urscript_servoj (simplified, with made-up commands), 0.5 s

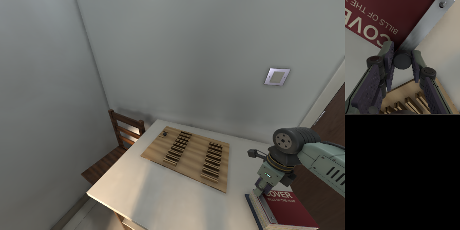R joints 102 109 -82 118 111 -88 155, 542 -262 91, 0 0 -100, -67 74 0, 24. Torso joints 618. Base. Camera 244 18 552, 85 17 -50, 20 -98 0
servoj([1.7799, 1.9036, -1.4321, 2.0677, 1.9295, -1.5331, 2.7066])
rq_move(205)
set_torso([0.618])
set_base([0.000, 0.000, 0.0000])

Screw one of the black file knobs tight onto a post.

servoj([1.7870, 1.9118, -1.4398, 2.0725, 1.9324, -1.5132, 2.8290])
rq_move(212)
set_base([0.000, 0.000, 0.0001])
